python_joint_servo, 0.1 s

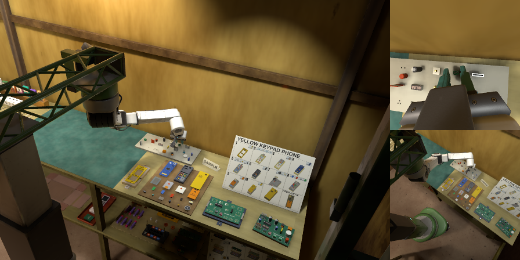R joints -36 53 87 81 -25 -73 -67, 910 -71 901, 48 15 -86, 29 -96 0, 27. Torso joints 591. Base. Camera -507 -770 2084, 76 32 -57, 43 -90 7
arm.servo_j([-0.632, 0.922, 1.527, 1.407, -0.443, -1.275, -1.162])
arm.gripper.move(0.027)
torso.move(0.591)
base.move(0.000, 0.000, 0.000)

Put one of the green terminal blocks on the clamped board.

arm.servo_j([-0.620, 0.905, 1.524, 1.377, -0.424, -1.258, -1.172])
